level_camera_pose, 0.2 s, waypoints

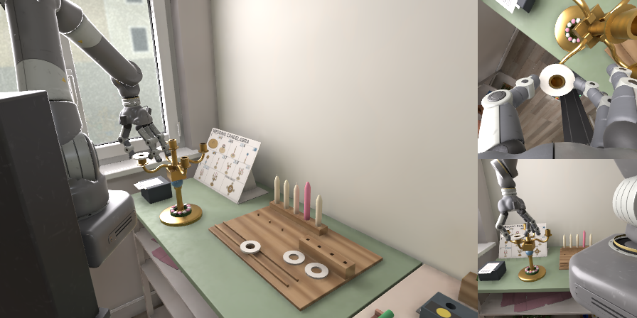R -375 348 1123, 3 100 0, 93 -3 -35, 60, tips 0 -43 176, 30 95 176, 0 40 178, -30 95 177. Base. Camera 1405, -2 33 95, 100 5 0
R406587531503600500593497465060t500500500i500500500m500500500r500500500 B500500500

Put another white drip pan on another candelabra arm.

R406590531503600500593497465045t500511498m500484497
